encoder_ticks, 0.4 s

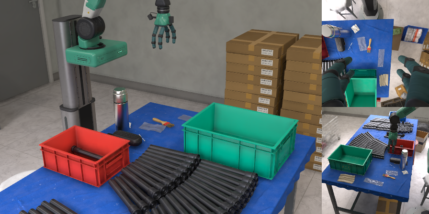R joints -9 19 111 0 50 -81, 469 67 1160, 0 0 -100, 0 100 0, 107, tips 18 -62 147, 18 62 147, -18 62 147, -18 -61 147. Torso joints 929. Camera 1507 -1592 1642, -50 78 -39, 85 53 -3
1943,2261,3312,2049,2620,1129,107,18,-62,147,18,62,147,-18,62,147,-18,-61,147,929

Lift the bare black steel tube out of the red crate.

2090,2272,3393,2048,2527,983,82,18,-52,146,18,43,146,-18,43,146,-18,-43,146,929
